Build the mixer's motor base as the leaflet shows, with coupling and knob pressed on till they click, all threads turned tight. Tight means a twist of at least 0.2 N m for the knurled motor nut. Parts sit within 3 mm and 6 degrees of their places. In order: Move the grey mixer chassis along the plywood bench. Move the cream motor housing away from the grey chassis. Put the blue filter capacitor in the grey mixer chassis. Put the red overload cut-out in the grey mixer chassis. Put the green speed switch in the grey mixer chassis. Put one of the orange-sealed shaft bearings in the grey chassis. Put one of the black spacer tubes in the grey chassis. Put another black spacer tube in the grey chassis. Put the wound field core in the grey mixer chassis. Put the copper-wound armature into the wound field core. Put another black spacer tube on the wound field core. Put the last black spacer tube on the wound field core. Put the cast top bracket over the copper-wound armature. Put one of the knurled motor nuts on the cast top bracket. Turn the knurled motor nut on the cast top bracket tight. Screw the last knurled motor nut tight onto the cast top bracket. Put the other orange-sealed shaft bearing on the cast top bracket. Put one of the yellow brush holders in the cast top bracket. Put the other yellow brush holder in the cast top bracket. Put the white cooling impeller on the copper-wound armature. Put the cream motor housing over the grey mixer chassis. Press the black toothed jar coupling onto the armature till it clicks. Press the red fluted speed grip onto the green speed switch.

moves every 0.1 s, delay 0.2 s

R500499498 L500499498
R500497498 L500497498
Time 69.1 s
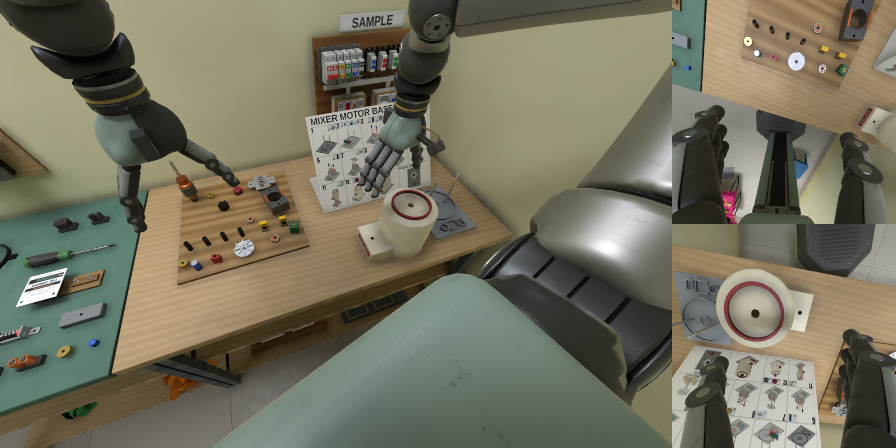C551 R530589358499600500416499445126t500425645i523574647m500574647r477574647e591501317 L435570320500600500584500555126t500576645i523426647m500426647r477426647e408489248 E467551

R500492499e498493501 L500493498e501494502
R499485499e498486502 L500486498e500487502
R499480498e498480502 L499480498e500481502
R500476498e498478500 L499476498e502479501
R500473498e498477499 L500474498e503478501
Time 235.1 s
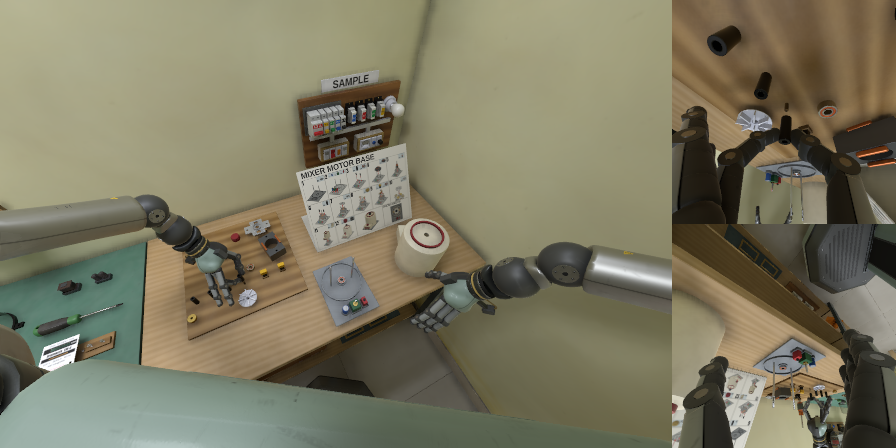C551 R557656311455588517464500407126t500425645i523574647m500574647r477574646e638556255 L420672335542590491517502599008t500515644i523411640m500489646r477413641e363561286 E507551

Lr500504502
Li500503501r500505502
L501498499
L501492499i500504502r500504502
L503483499i500505503
L511472499
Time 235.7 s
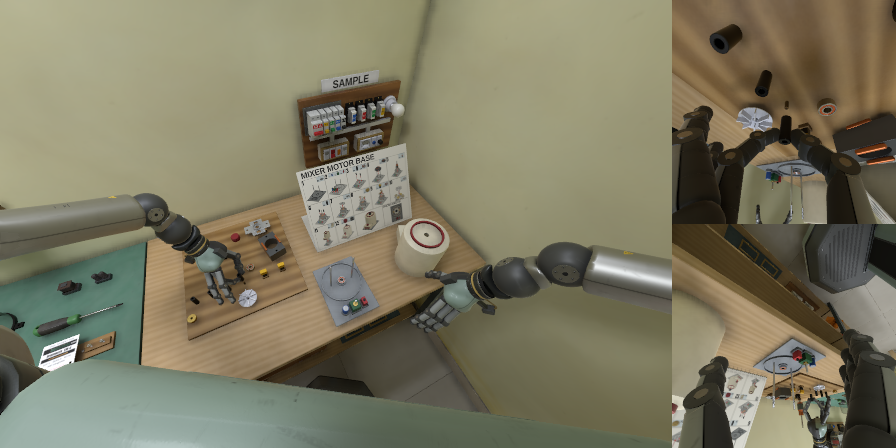C551 R557656311455588517464500407126t500425645i523574647m500574647r477574646e638556255 L420671334542590491517502599008t500515644i523416642m500489646r477421644e363561285 E507551

L521466498499499500500e500487500
L535471498499498500500
L545480498
L549486498500499500500
L550489498
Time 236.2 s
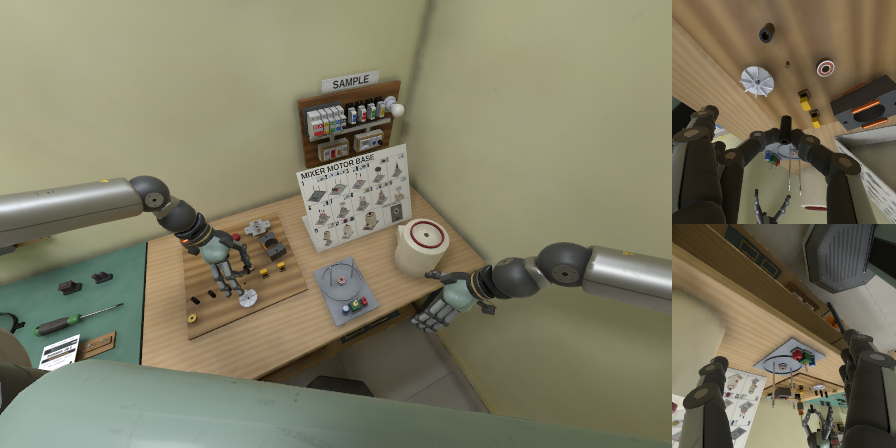C551 R557656312455588517464500407126t500425645i523574647m500574647r477574646e638556255 L432657334543590491515503599008t500515644i523420645m500489646r477422645e363557285 E507551

L550490498499499499500
L550489497499499499500
L551489497500499500500e524497528
L550489498500499500500
L548489498500499500500
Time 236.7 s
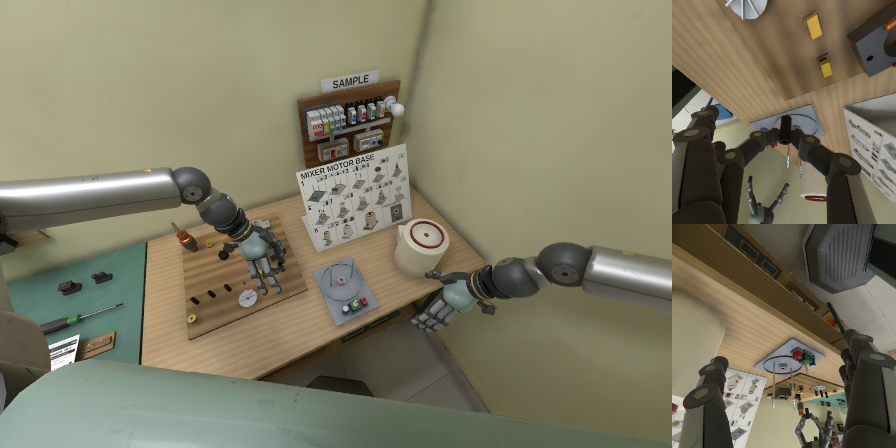C551 R557657311455588517464500407126t500425645i523574647m500574647r477574646e638556255 L459651333543590490513504599008t500515644i523421645m500489646r477422645e371557297 E507551

L545490497500498500500
L540491497
L534493497
L527494499500499499500
L521495499e517498512
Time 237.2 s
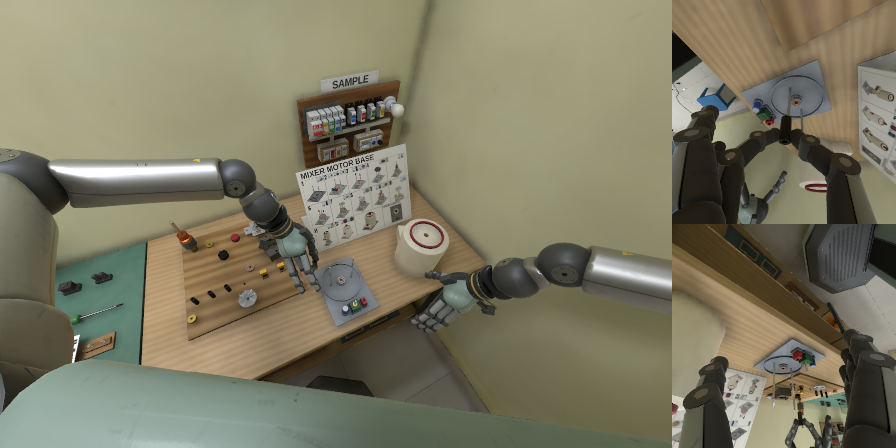C551 R557657311455588517464500407126t500425645i523574647m500574647r477574646e638556255 L483646332543590491511505599008t500515644i523421645m500489646r477422645e385557311 E507551

L513496499
L507497499
L503498499
hold
hold
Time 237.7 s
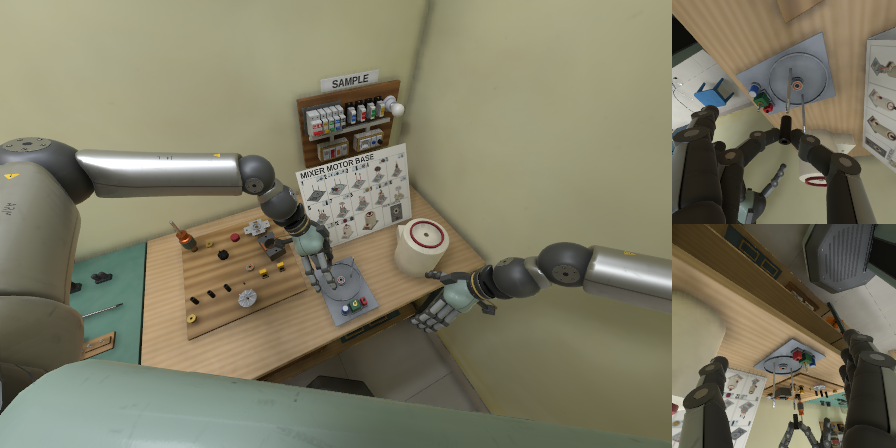C551 R557656311455588517464500407126t500425645i523574647m500574647r477574646e638556254 L492644332543590491510505599008t500515644i523421645m500489646r477422645e392556316 E507551

hold
hold
hold
L498500498
hold
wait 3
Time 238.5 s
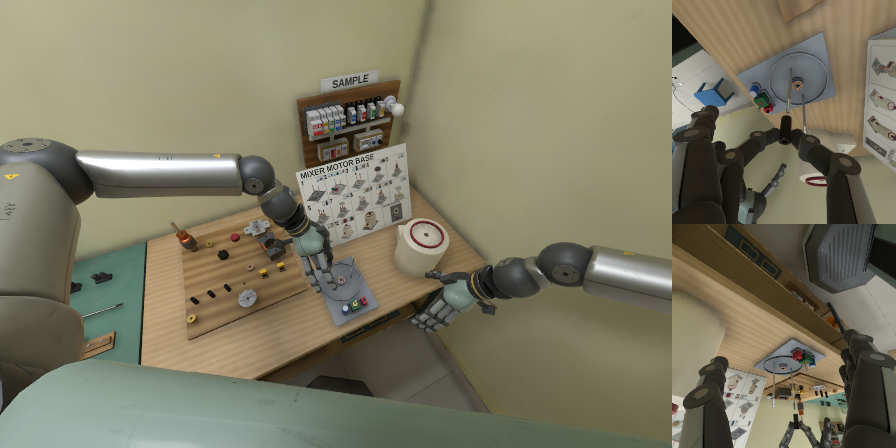C551 R557656311455588517464500407126t500425645i523574647m500574647r477574646e638556254 L492644332543590491510505599008t500515644i523421645m500489646r477422645e392556316 E507551

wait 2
L499500499
L499502500
L499503500
L500503500
L500503499
L499503499
L499504499
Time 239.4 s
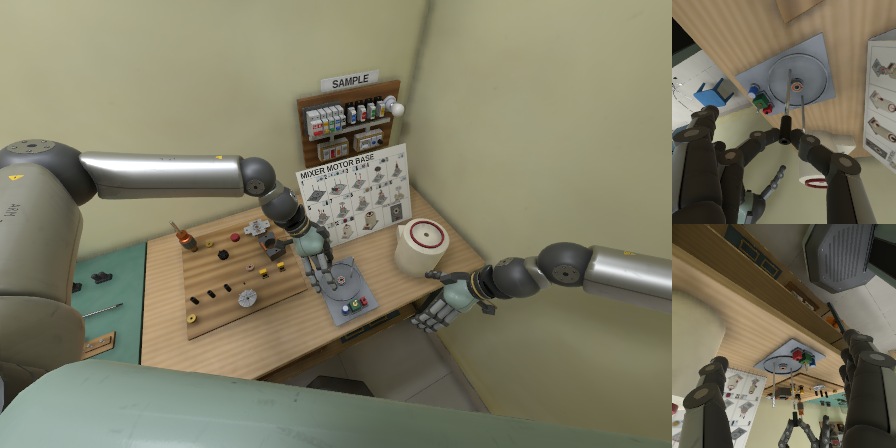C551 R557656311455588517464500407126t500425645i523574647m500574647r477574646e638556254 L492646332543590491510505599008t500515644i523421645m500489646r477422645e393557316 E507551

L499504499
L499504499
L499504500
L499503500
L500501499
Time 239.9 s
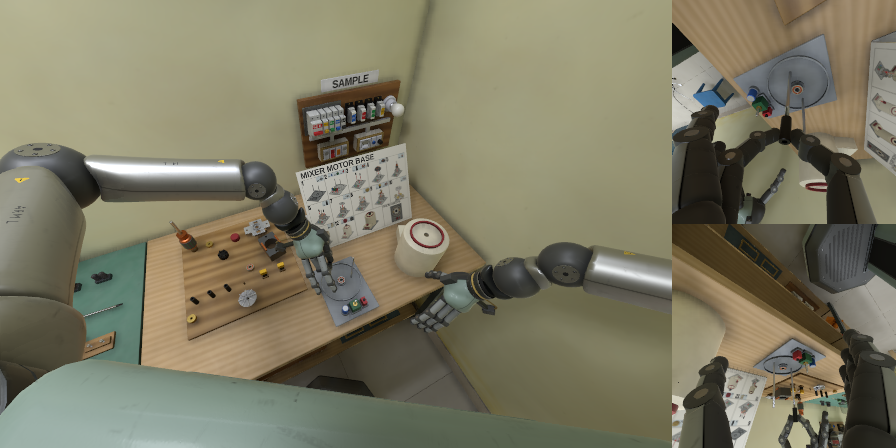C551 R557656311455588517464500407126t500425645i523574647m500574647r477574646e638556254 L492648332543590491510505599008t500515644i523421645m500489646r477422645e393558316 E507551

hold
hold
hold
L499506499
L499515499
L499525499
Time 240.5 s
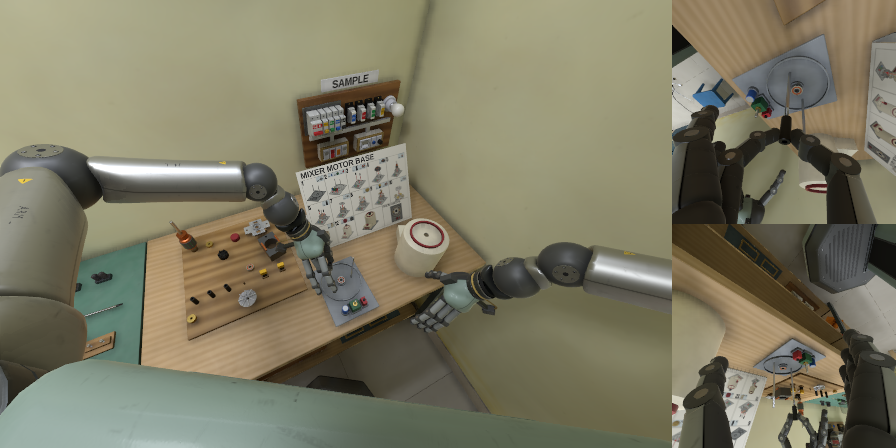C551 R557656311455588517464500407126t500425645i523574647m500574647r477574646e638556254 L492649332543590491510505599008t500515644i523421645m500489646r477422645e393559316 E507551

L499532499500500500500
L499536498
L499535499500500500500e509516502
L499531499
L499527499
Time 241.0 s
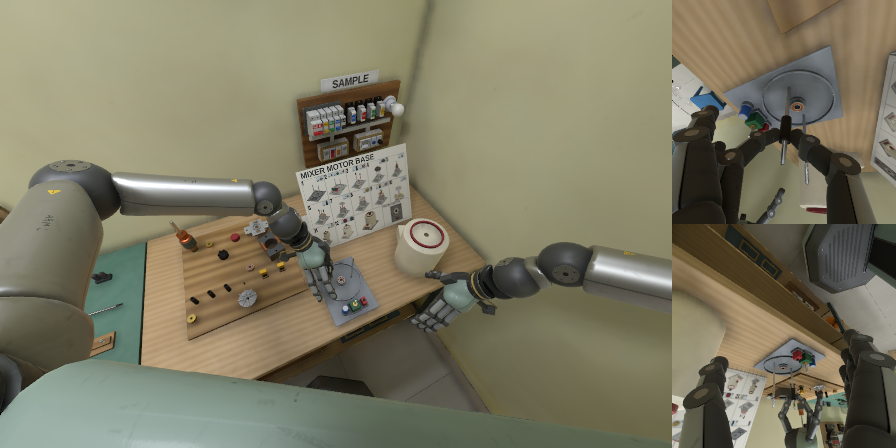C551 R557656311455588517464500407126t500425645i523574647m500574647r477574646e638556254 L492663332543590491510505599008t500515644i523421645m500489646r477422645e396567317 E507551

L499521499
L499516499
L499510499
L499506499
L499502499
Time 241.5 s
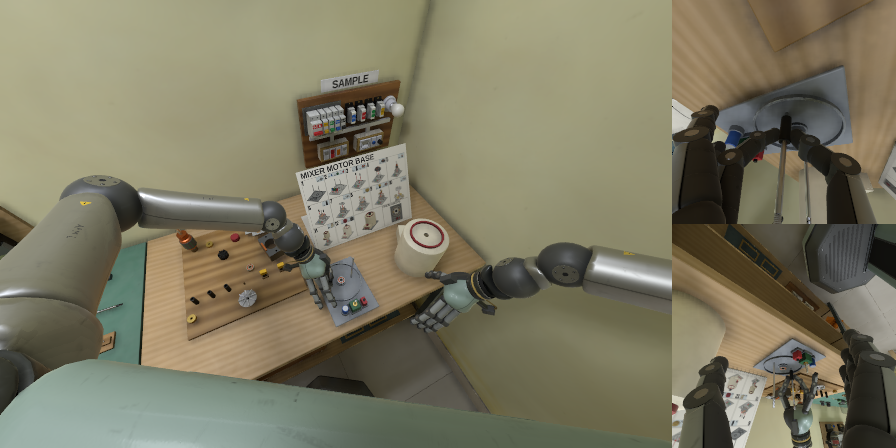C551 R557656311455588517464500407126t500425645i523574647m500574647r477574646e638556254 L492677332543590491510505599008t500515644i523421645m500489646r477422645e399574317 E507551

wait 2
Lt500495498m500507497
Lt500499500m500501500
Lt500501500m500499500
hold
Lt500501500m500499500
Lt500501500
Lt500505500i500498499m500495500r500498499
Lt500507500i500488493m500493500r500487493
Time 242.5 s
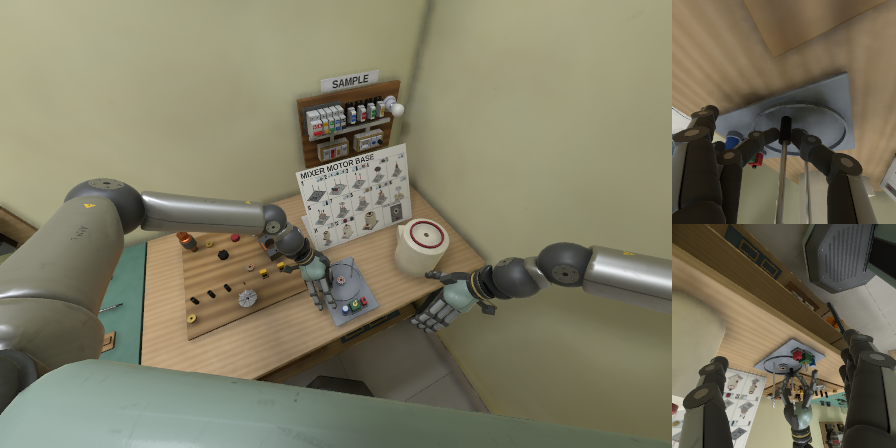C551 R557656311455588517464500407126t500425645i523574647m500574647r477574646e638556254 L491679332543590491510505599012t500517645i523421645m500487647r477422645e399575317 E507551

Lt500505500i500483490r500484491
Lt500502500i500484489r500485491
L499495499t500499500i500490492r500488491
L497487499500499500500i500492494r500491493
L486483499500498500500r500494494
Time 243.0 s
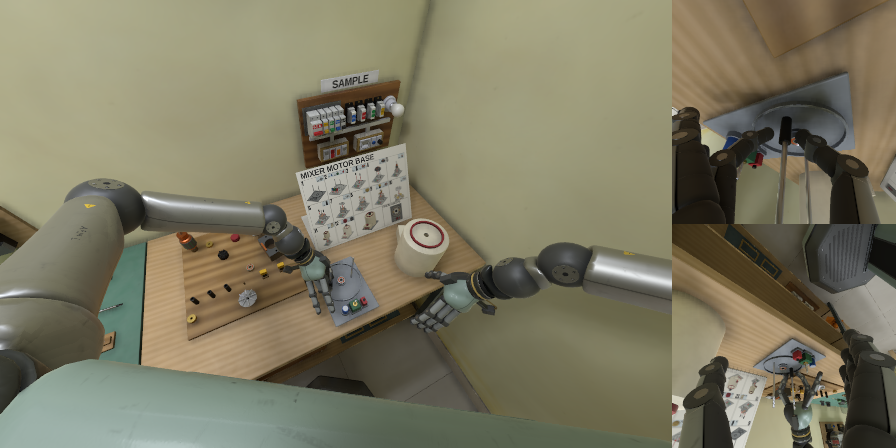C551 R557656311455588517464500407126t500425645i523574647m500574647r477574646e638556254 L491679332543590491510505599024t500522645i523404635m500481647r477406636e399575317 E507551

L468485498501497500500
L453491496501496500500r500499499
L447495496500496500500i500499499e463488476
L445497496500497500500r500497498
L447498497500497500500r500496496
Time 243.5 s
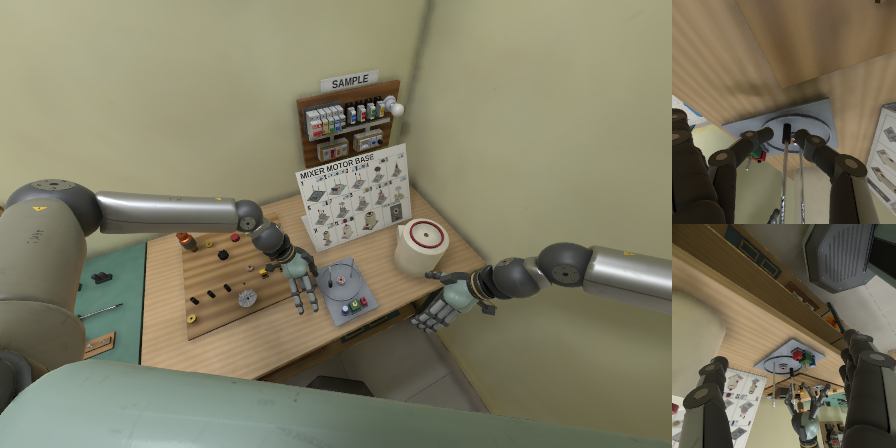C551 R557656311455588517464500407126t500425645i523574647m500574647r477574646e638556254 L476673331543590494505504600023t500521645i523398630m500480647r477401632e388570311 E507551

L448498497500496500500r500498498
L446498497501496500500
L446498496501497500500
L447499496500497500500
L447499497500496501500e482490472
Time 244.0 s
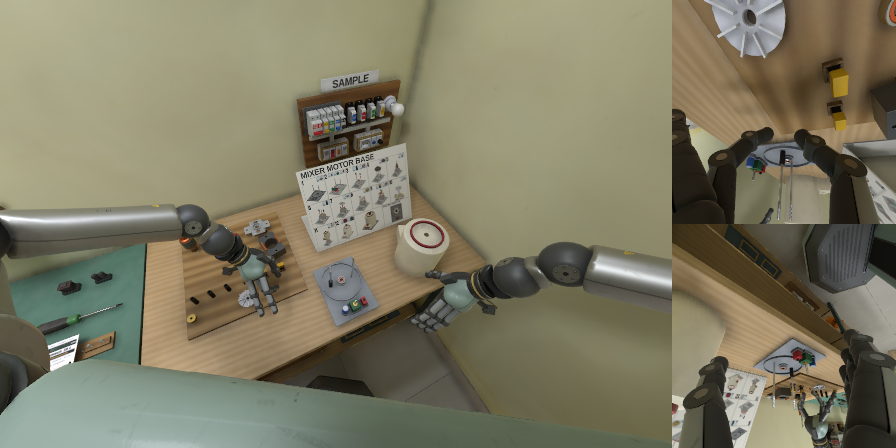C551 R557656311455588517464500407126t500425645i523574647m500574647r477574646e638556254 L447671330544590498498503600023t500521645i523397629m500480647r477398629e369565293 E507551

L448498497500496501500
L453498497500497500500
L458499497500497500500
L466498498
L473498498501498500500
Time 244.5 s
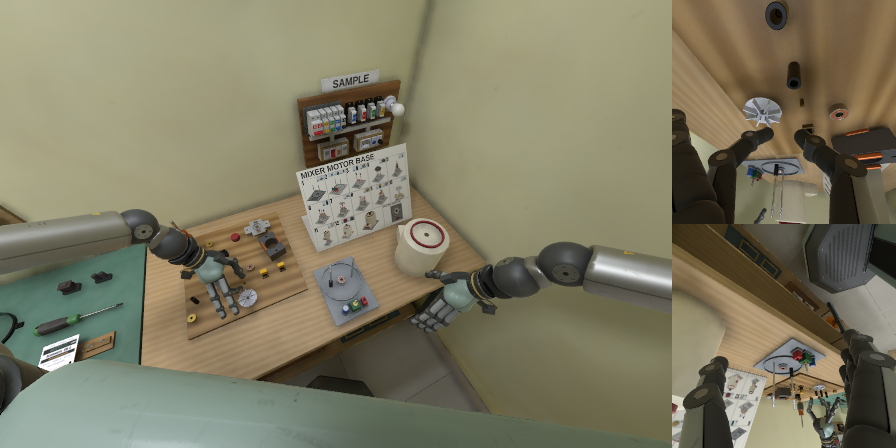C551 R557656311455588517464500407126t500425645i523574647m500574647r477574646e638556255 L420671329543590501492503600023t500521645i523397629m500480647r477398629e359560277 E507551

L481499498
L488500498
L495499499
L498499499
hold
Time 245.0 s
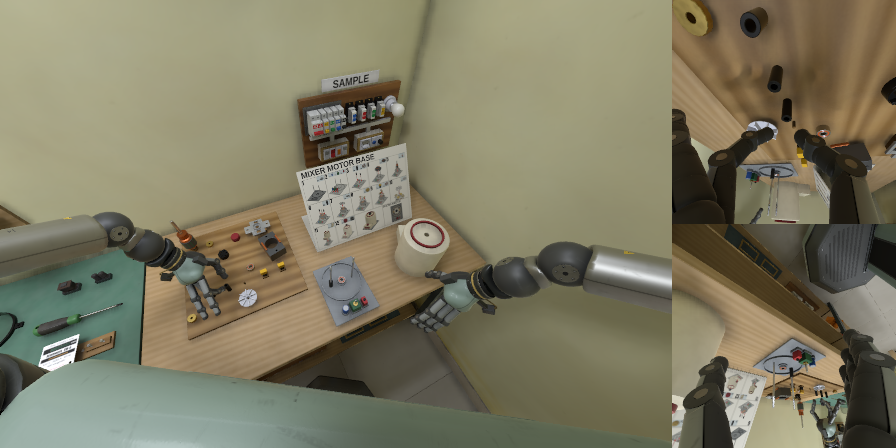C551 R557656312455588517464500407126t500425645i523574647m500574647r477574646e638556255 L409671329544590503490502599023t500521645i523397629m500480647r477398629e356559270 E507551

hold
hold
hold
L501499499
hold
L501499499
L501499499
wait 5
L500505499
L500511499
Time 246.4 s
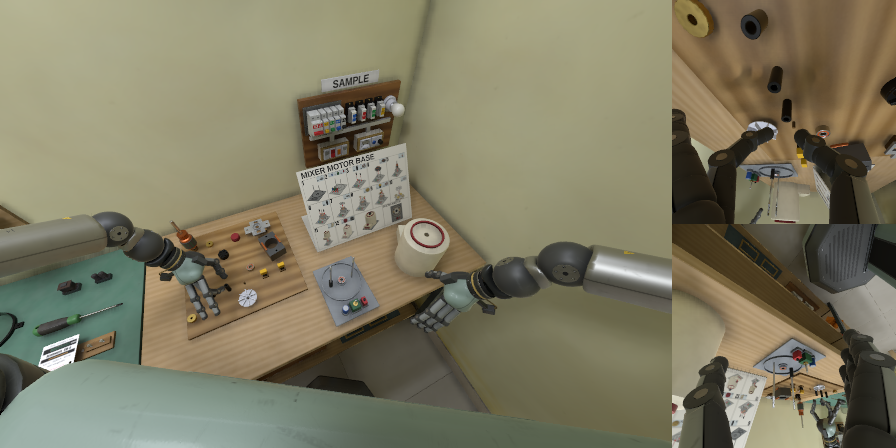C551 R557656312455588517464500407126t500425645i523574647m500574647r477574646e638556255 L409671329543590503490502599023t500521645i523397629m500480647r477398629e356559270 E507551

L501515500
L501515500500499500500
L500511499
L500506499500500500500
L501502499
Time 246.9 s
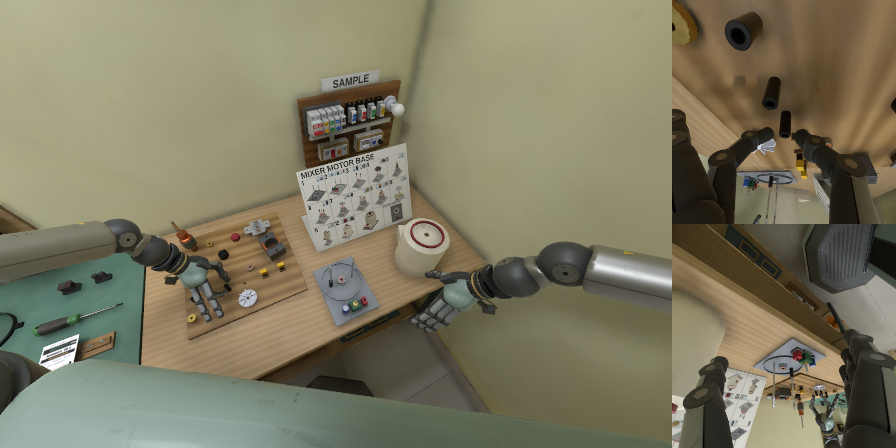C551 R557656311455588517464500407126t500425645i523574647m500574647r477574646e638556255 L409677329543590503489503599023t500521645i523397629m500480647r477398629e357561273 E507551

L500500499
hold
Lt500499500m500502500
Lt500495500m500506500
hold
Lt500495500m500506500
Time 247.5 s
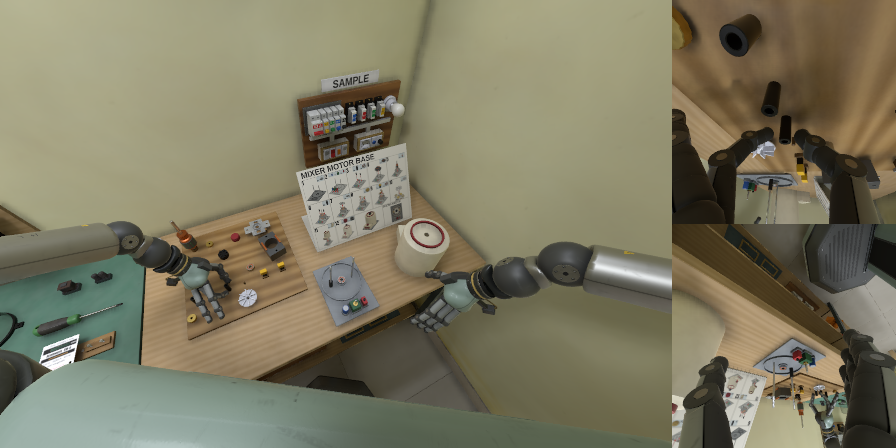C551 R557656312455588517464500407126t500425645i523574647m500574647r477574646e638556255 L409679329544590502489503599023t500521645i523397629m500481647r477398629e358562274 E507551

Lt500495500m500506500
Lt500495500m500506500
Lt500499500m500503499
Lt500496498i500503502m500508496r500502502
Lt500493496i500506505m500514493r500506505
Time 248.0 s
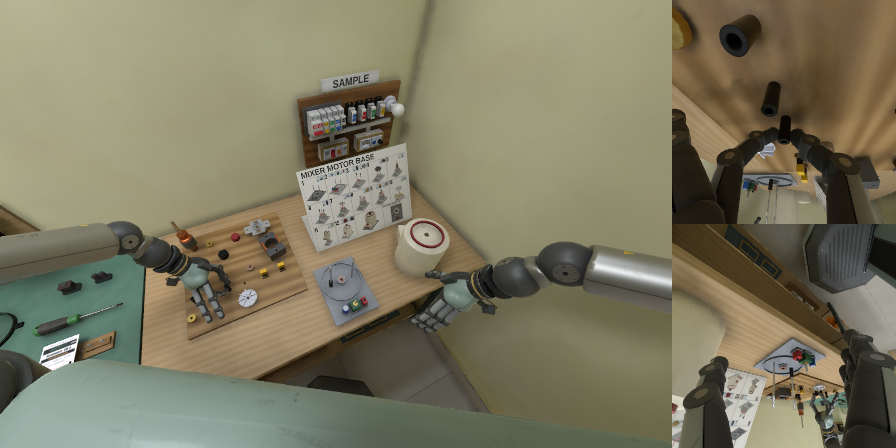C551 R557656312455588517464500407126t500425645i523574647m500574647r477574646e638556255 L408679329544590502489503599010t500515645i523397629m500488648r477398629e358562274 E507551

Lt500491496i500506505m500515493
L501499499t500490496i500506505r500506505
L501494499i500506505r500506505
L500488499i500507505r500507505
L500484499i500507504r500507505
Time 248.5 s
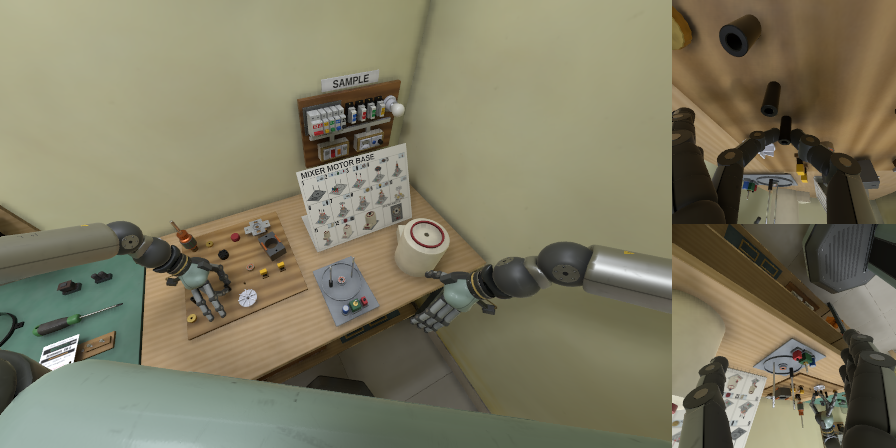C551 R557656312455588517464500407126t500425645i523574647m500574647r477574646e638556255 L409679329543590502489503599008t500515644i523404634m500489646r477403634e358562274 E507551

L501484499i500507504
L500488499i500507504r500505503
L501493499i500507504r500503502
L501496499i500507504r500502501
Lr500502501
